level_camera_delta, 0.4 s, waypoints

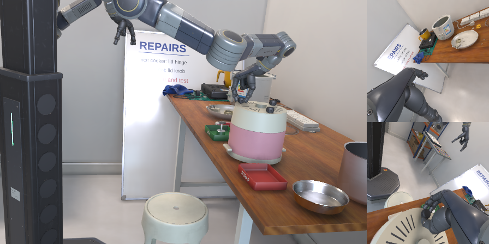R 238 248 1232, 0 100 0, -80 0 60, 18, tips 15 31 124, 24 65 126, 5 64 124, -10 42 56, -22 42 51. L -264 112 1634, 0 100 0, -55 0 -83, 96, tips 15 12 123, 23 -106 124, 6 -106 125, -10 -40 66, -21 -39 60. Base. Camera 460, 2 28 96, 100 -9 0

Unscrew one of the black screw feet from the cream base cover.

R500499500500487500486t501515496i498490497m500492497r500500500l501499500 L500500500500500500500t500500500i500500500m500500500r500500500l500500500 B500500500
